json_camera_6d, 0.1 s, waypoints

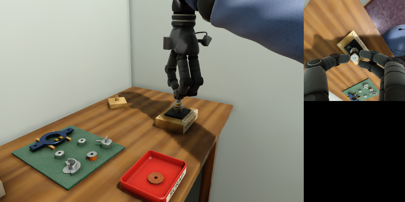R 76 -23 592, -1 93 37, 30 36 -88, 23, tips 0 -23 158, 15 22 160, -15 22 160. Base. Camera 289, 1 -93 -37
{"arm": {"position": [0.076, -0.023, 0.592], "rotation": [0.954, -0.100, 0.282, 0.298, 0.362, -0.883], "gripper": 0.023, "thumb": [0.000, -0.023, 0.158], "index": [0.015, 0.022, 0.160], "middle": [-0.015, 0.022, 0.160]}, "base": [0.000, 0.000, 0.000]}

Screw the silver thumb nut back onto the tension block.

{"arm": {"position": [0.076, -0.023, 0.592], "rotation": [0.964, -0.086, 0.251, 0.265, 0.364, -0.893], "gripper": 0.011, "thumb": [0.000, -0.017, 0.158], "index": [0.015, 0.016, 0.159], "middle": [-0.015, 0.017, 0.160]}, "base": [0.000, 0.000, -0.001]}
